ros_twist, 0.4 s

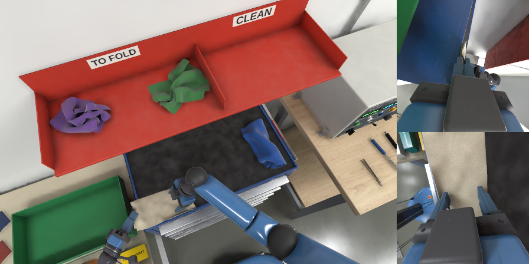R 594 196 18, 0 43 -90, 100 0 0, 66. L 597 364 25, 68 -72 -14, 9 -10 99, 6. Base. Camera 390 156 991, 42 -14 -90, -37 -93 -2

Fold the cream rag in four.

right_twist: {linear: {x: 0.000, y: -0.007, z: 0.031}, angular: {x: 0.00, y: 0.00, z: 0.00}}
right_gripper: {position: 0.059}
left_twist: {linear: {x: 0.000, y: 0.000, z: 0.000}, angular: {x: 0.00, y: 0.00, z: 0.00}}
left_gripper: {position: 0.003}
cmd_vel: {linear: {x: 0.000, y: 0.000}, angular: {z: 0.000}}
